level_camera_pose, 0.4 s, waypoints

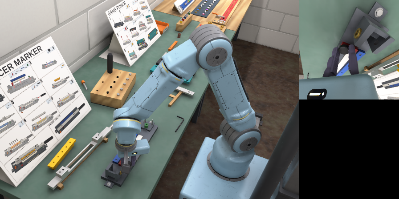R -15 817 673, 0 100 0, -96 0 -28, 22. Base. Camera 1717, 5 62 78, 100 -9 0
R496704418500600500404500472022 B500500500

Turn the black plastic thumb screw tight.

R497704421500600500422500563000
